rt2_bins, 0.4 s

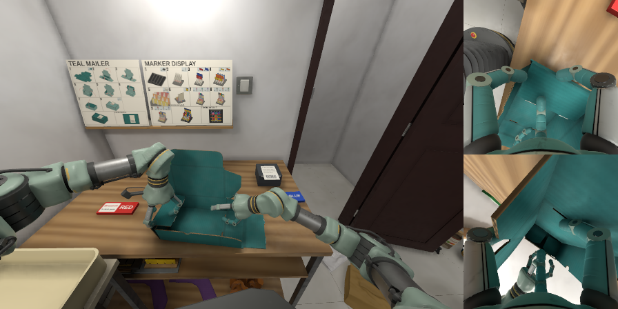R 544 -67 49, 49 69 -53, -87 47 -18, 69, tips 0 -43 145, 36 21 146, -37 22 146. L 524 158 89, -6 19 -98, 77 64 8, 54, tips 0 35 135, 28 -16 135, -33 -18 136. Base. Head -12 30. Camera 112 -19 562, 84 -18 -51, -21 -98 0

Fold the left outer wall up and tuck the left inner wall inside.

0 128 128 128 128 128 128 102 128 128 128 128 128 128 128 128 128 115 135 133 115 127 184 106 128 135 136 134 125 134 120 123 135 128 128 128 128 128
